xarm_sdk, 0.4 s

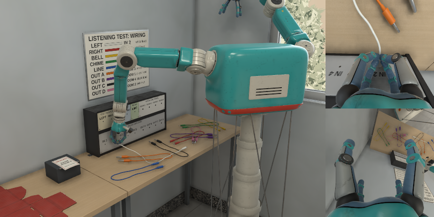R 480 -90 1488, 14 10 -98, -17 98 7, 126, tips 0 -73 123, 72 0 123, 0 72 123, -72 0 123. L 265 634 827, 14 9 -99, -98 17 -13, 5, tips 0 7 121, 8 0 122, 0 -12 124, -12 0 124. Base. Camera -1316 776 1485, 93 -23 -29, -24 -97 -1
right.set_servo_cartesian([479.7, -90.3, 1487.6, 175.7, 9.1, -171.1])
right.set_gripper_position(850)
right.move_thumb(0.0, -72.6, 123.2)
right.move_index(72.4, 0.0, 123.3)
right.move_middle(0.0, 72.4, 123.3)
right.move_ring(-72.4, 0.0, 123.3)
left.set_servo_cartesian([264.8, 634.0, 827.4, -172.7, 6.6, -98.9])
left.set_gripper_position(33)
left.move_thumb(0.0, 6.6, 120.9)
left.move_index(7.7, 0.0, 121.5)
left.move_middle(0.0, -11.6, 123.8)
left.move_ring(-11.7, 0.0, 123.7)
base.move(0.0, 0.0, 0.0)

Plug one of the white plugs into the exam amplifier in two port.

right.set_servo_cartesian([480.2, -89.9, 1487.5, 175.7, 9.1, -171.1])
right.move_middle(0.0, 72.3, 123.3)
left.set_servo_cartesian([272.5, 638.9, 827.8, -172.5, 6.6, -98.8])
left.set_gripper_position(0)
left.move_thumb(0.0, -16.2, 102.0)
left.move_index(-25.2, 0.0, 90.6)
left.move_middle(0.0, 27.3, 87.8)
left.move_ring(27.2, 0.0, 87.7)
base.move(-0.2, 0.0, 0.0)
